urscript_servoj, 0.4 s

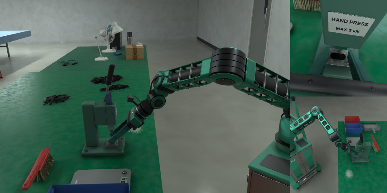R joints -73 60 -68 100 -49 -22 -163, 889 437 60, 53 53 -67, 71 -71 0, 51. Camera 23 1094 629, 66 -67 -33, -72 -70 -2
servoj([-1.2735, 1.0556, -1.1865, 1.7526, -0.8533, -0.3768, -2.8533])
rq_move(153)

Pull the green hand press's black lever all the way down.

servoj([-1.3048, 1.0059, -1.2141, 1.8523, -0.8843, -0.3835, -2.9257])
rq_move(147)
